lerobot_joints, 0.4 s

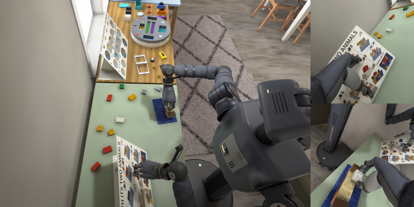R joints -51 44 49 114 97 -95 -97, 195 -446 108, 2 -1 -100, 7 100 -1, 26, tips 15 26 124, 24 67 125, 6 68 125, -11 42 56, -22 42 51. L joints 42 10 -57 121 24 -99 37, 420 -60 202, 0 0 -100, -82 57 0, 96, tips 15 12 123, 21 -106 124, 4 -106 125, -13 -107 122, -28 -104 102. Torso joints 740. Base. Camera 533 179 1159, -20 -52 -83, -96 25 8
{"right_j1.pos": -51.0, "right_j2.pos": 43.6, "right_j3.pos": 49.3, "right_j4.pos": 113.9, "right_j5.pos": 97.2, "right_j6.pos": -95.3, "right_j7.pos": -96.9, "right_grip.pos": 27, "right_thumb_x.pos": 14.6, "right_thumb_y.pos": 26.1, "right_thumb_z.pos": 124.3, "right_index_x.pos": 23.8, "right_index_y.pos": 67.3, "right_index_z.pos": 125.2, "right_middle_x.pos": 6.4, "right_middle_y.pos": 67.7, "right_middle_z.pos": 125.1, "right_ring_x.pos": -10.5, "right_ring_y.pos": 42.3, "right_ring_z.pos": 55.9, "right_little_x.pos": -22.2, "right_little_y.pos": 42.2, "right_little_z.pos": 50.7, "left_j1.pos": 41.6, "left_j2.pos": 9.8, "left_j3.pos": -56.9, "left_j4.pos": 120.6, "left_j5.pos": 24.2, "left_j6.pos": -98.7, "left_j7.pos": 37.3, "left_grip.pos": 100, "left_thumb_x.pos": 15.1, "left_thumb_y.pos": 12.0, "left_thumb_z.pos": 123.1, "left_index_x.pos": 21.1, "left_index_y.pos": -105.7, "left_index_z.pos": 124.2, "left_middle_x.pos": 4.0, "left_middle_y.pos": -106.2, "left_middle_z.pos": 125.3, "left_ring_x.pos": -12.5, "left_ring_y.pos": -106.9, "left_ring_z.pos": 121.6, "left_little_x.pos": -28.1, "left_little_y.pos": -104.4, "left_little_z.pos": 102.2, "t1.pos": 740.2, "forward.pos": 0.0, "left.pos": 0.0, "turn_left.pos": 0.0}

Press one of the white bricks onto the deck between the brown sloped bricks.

{"right_j1.pos": -51.0, "right_j2.pos": 42.7, "right_j3.pos": 46.9, "right_j4.pos": 110.6, "right_j5.pos": 95.1, "right_j6.pos": -94.5, "right_j7.pos": -101.4, "right_grip.pos": 12, "right_thumb_x.pos": 16.9, "right_thumb_y.pos": 44.8, "right_thumb_z.pos": 119.1, "right_index_x.pos": 22.6, "right_index_y.pos": 57.8, "right_index_z.pos": 122.9, "right_middle_x.pos": 5.6, "right_middle_y.pos": 58.9, "right_middle_z.pos": 121.9, "right_ring_x.pos": -10.3, "right_ring_y.pos": 42.1, "right_ring_z.pos": 56.0, "right_little_x.pos": -21.5, "right_little_y.pos": 41.3, "right_little_z.pos": 51.1, "left_j1.pos": 41.6, "left_j2.pos": 9.8, "left_j3.pos": -57.0, "left_j4.pos": 120.6, "left_j5.pos": 24.2, "left_j6.pos": -98.7, "left_j7.pos": 37.3, "left_grip.pos": 100, "left_thumb_x.pos": 15.1, "left_thumb_y.pos": 12.0, "left_thumb_z.pos": 123.1, "left_index_x.pos": 21.1, "left_index_y.pos": -105.7, "left_index_z.pos": 124.2, "left_middle_x.pos": 4.0, "left_middle_y.pos": -106.2, "left_middle_z.pos": 125.3, "left_ring_x.pos": -12.5, "left_ring_y.pos": -106.9, "left_ring_z.pos": 121.6, "left_little_x.pos": -28.1, "left_little_y.pos": -104.4, "left_little_z.pos": 102.2, "t1.pos": 740.2, "forward.pos": -0.1, "left.pos": 0.0, "turn_left.pos": 0.0}
